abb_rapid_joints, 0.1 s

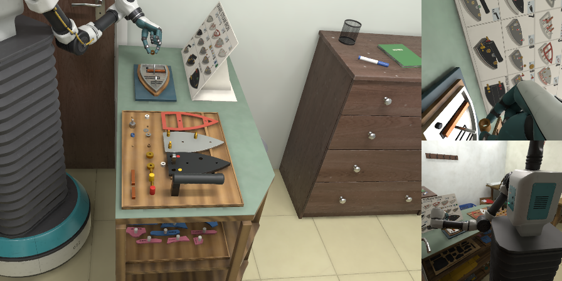R joints 29 -4 71 -56 -97 26, 473 -344 111, -51 -42 -75, 67 -74 -3, 6, tips 15 31 124, 16 60 125, 7 44 67, -10 41 59, -21 40 54. Torso joints 405. Base. Camera -980 -1213 979, 74 28 -61, 44 -89 13
MoveAbsJ [28.9,-3.7,71.4,-55.7,-97.0,26.0], vmax, fine, tool0;
g_MoveTo 5.6;
Set_thumb [15.2,31.3,124.1];
Set_index [15.6,59.8,125.0];
Set_middle [6.7,44.0,67.2];
Set_ring [-10.2,40.6,59.5];
Set_little [-21.2,40.3,53.9];
Set_torso [405.4];
Set_base [0.0,0.0,0.0];

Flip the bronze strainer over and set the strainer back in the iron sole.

MoveAbsJ [28.0,-2.9,78.7,-47.1,-96.7,21.6], vmax, fine, tool0;
g_MoveTo 0.0;
Set_thumb [15.9,35.4,123.2];
Set_index [15.8,56.7,124.0];
Set_middle [6.7,43.9,67.2];
Set_ring [-10.5,40.9,59.1];
Set_little [-20.6,40.3,54.1];
